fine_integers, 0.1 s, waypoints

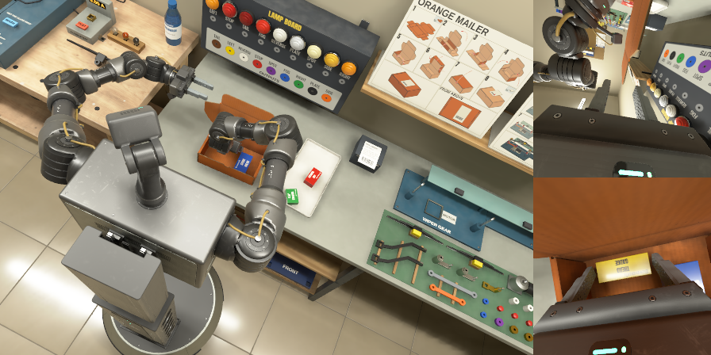R 564 -4 29, 52 2 -85, 3 -100 0, 100. L 589 118 252, 3 -100 0, 100 3 1, 40. Base. Camera -244 -242 1369, 48 3 -88, 38 -91 18
56386,-386,2851,-30157,-470,-8479,9953,58927,11784,25158,11903,12171,-11747,4050,0,0,0

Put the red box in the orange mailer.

55539,-460,5671,-30111,-547,-8454,9953,58952,11831,25153,11979,12189,-11710,4050,-7,0,-5
